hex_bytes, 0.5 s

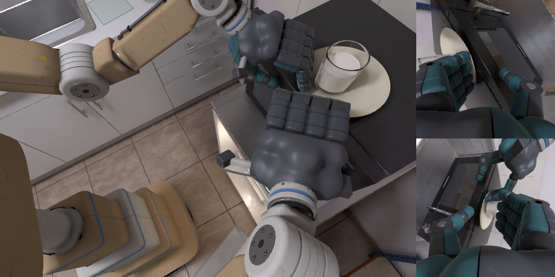R 131 398 203, 27 43 86, 13 -90 41, 54, tips 0 -42 181, 43 38 183, 14 38 183, -14 38 183, -43 38 183. L 149 464 360, 65 74 -18, -71 68 20, 64, tips 0 46 180, 43 -44 184, 14 -44 184, -14 -44 184, -43 -44 184. Camera 1593, -9 92 39, 100 10 0

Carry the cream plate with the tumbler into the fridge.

7E07F5810800800800A728008008008008008008008008008008008008008008007FB8AA78B80080080099680080080080080C800800800800800800800800810800
